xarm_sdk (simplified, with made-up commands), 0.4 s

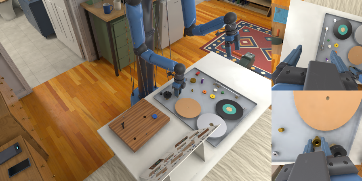R 424 -119 46, 5 2 -100, 24 -97 0, 29. L 524 260 284, 38 4 -92, 10 -99 0, 94. Base. Camera 1046 -868 1109, -58 36 -73, 59 81 -6
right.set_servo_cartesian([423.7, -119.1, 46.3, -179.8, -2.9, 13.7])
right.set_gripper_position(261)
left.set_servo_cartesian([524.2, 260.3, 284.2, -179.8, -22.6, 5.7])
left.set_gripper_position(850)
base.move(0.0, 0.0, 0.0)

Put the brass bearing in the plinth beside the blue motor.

right.set_servo_cartesian([423.9, -121.6, 82.9, -179.8, -2.8, 13.4])
right.set_gripper_position(0)
left.set_servo_cartesian([524.5, 260.2, 284.1, -179.8, -22.6, 5.7])
